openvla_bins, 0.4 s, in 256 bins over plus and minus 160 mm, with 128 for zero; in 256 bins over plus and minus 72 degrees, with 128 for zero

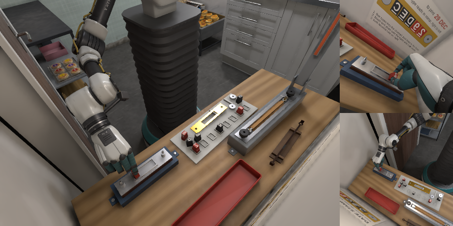R -105 156 519, 29 82 50, 56 28 -78, 3, tips 15 34 124, 16 60 125, 6 45 63, -11 42 56, -22 42 51. Base. Camera 551, -8 -68 -73

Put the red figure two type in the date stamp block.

128 129 128 138 122 132 0 128 128 128 128 128 128 128 128 128 128 128 128 128 128 128 128 128 128
